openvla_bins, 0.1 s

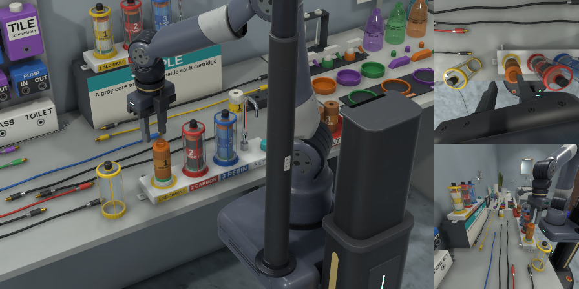R -150 -29 1720, 1 82 58, 70 -42 58, 40. Base. Camera 1949, -2 -82 -58

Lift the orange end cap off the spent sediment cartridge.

130 128 130 128 130 130 93 128 128 128
